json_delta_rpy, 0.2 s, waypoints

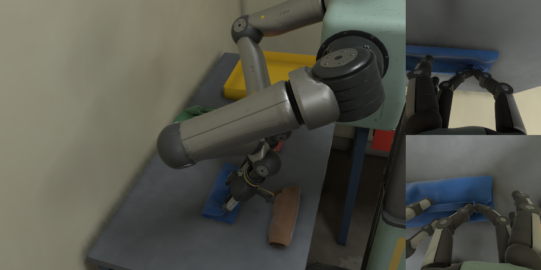R 368 -67 37, 52 -2 -86, -1 -100 2, 0, tips 0 -7 145, 23 77 145, 0 9 147, -23 80 145. L 367 90 39, 52 -2 -86, 1 100 -2, 0, tips 0 10 145, 23 -79 145, 0 -7 147, -23 -78 145. Base. Camera 60 932 998, 32 -73 -61, -94 -35 -7

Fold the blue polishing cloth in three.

{"right": {"position": {"x": 0.3, "y": -0.2, "z": 0.0}, "rotation": {"roll": 0.0, "pitch": 0.0, "yaw": -0.1}, "thumb": {"thumb_x": 0.0, "thumb_y": 19.0, "thumb_z": -10.4}, "index": {"index_x": 0.0, "index_y": 0.6, "index_z": -0.5}, "middle": {"middle_x": 0.0, "middle_y": -30.5, "middle_z": -17.5}, "ring": {"ring_x": 0.0, "ring_y": -0.4, "ring_z": 0.2}}, "left": {"position": {"x": 0.1, "y": 0.1, "z": 0.0}, "rotation": {"roll": 0.0, "pitch": 0.1, "yaw": 0.0}, "thumb": {"thumb_x": 0.0, "thumb_y": -20.6, "thumb_z": -10.8}, "index": {"index_x": 0.0, "index_y": 0.1, "index_z": 0.1}, "middle": {"middle_x": 0.0, "middle_y": 29.9, "middle_z": -18.8}, "ring": {"ring_x": 0.0, "ring_y": 0.1, "ring_z": 0.1}}, "base": {"forward": 0.1, "left": 0.2, "turn_left": 0.0}}
